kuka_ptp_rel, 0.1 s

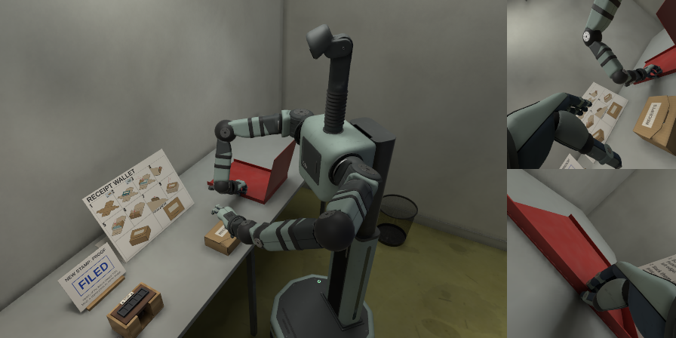R joints 91 18 20 91 69 -23 110, 295 -389 16, -20 -18 -96, -72 -64 27, 0, tips 13 36 104, 17 46 106, 3 47 105, -10 48 102. L joints 112 48 43 116 -11 -11 -94, 457 38 247, 14 -50 -86, -23 82 -52, 81, tips 13 11 103, 18 -89 104, 3 -89 105, -10 -90 103. Torso joints 805. Base. Camera 619 921 1061, -24 -80 -56, -95 31 -3

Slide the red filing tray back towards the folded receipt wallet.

R: PTP_REL {A1 0.03, A2 -2.70, A3 -1.18, A4 -1.97, A5 -1.01, A6 -2.84, A7 -0.08}
R: GRIP(0.6)
